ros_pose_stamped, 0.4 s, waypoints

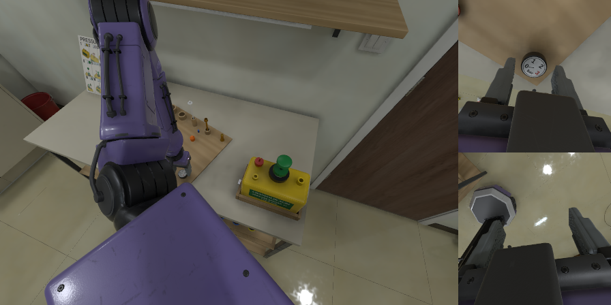R 416 -569 465, 0 0 -100, 0 -100 0, 94. L 198 462 60, -1 0 -100, 62 -79 0, 55. Base. Head 48 56. Camera 97 53 747, 37 42 -83, 74 -67 0
right_pose: {position: {x: 0.4157, y: -0.5688, z: 0.4650}, orientation: {x: 1.000, y: 0.000, z: 0.001, w: 0.000}}
right_gripper: {position: 0.0940}
left_pose: {position: {x: 0.1984, y: 0.4616, z: 0.0602}, orientation: {x: 0.945, y: 0.327, z: -0.003, w: 0.001}}
left_gripper: {position: 0.0546}
base: {forward: 0.0000, left: 0.0000, turn_left: 0.000}
head: {pan: 0.839, tilt: 0.977}

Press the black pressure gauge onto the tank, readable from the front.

right_pose: {position: {x: 0.4162, y: -0.5687, z: 0.4649}, orientation: {x: 1.000, y: 0.000, z: 0.000, w: 0.000}}
left_pose: {position: {x: 0.1970, y: 0.4604, z: 0.0410}, orientation: {x: 0.945, y: 0.326, z: -0.003, w: 0.000}}
